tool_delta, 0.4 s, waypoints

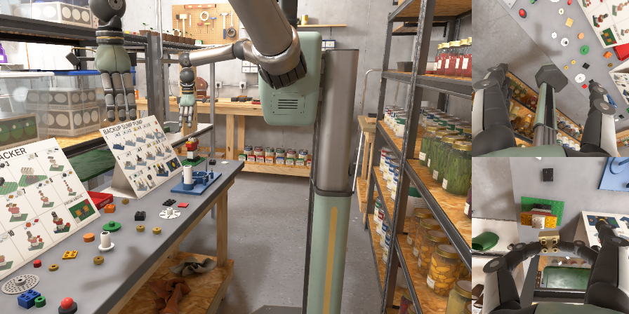R -237 287 1787, 1 100 0, -11 0 -99, 25, tips 0 -23 129, 23 78 145, 0 19 131, -23 78 145. L -281 105 834, 0 100 1, -47 0 88, 126, tips 0 76 145, 23 -74 147, 0 -74 147, -23 -74 147. Base. Camera 502, 0 25 97, 100 -1 0

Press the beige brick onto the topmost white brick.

R504470534500500521485t500509496i500501499m500487494r500500500 L500500500 B500500500
